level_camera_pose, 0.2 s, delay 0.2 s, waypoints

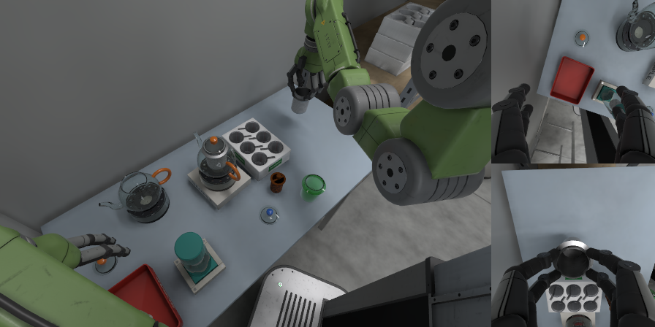R 199 505 667, 0 100 1, 65 0 -76, 39, tips 19 -28 146, 18 28 146, -18 27 146, -18 -28 146. L -265 440 67, 0 100 0, 50 0 87, 126, tips 18 74 147, 18 -74 147, -18 -74 147, -18 74 147. Base. Camera 675, 1 81 58, 100 -1 0
R550626417500600501565500424039t500500500i500500500m500500500r500500500 L434610267500600500550500587126t500500500i500500500m500500500r500500500 B500500500

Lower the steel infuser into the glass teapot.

R524617406500600500566500424025t500504499i500494498m500494499r500505499 L434610267500600500549500587126
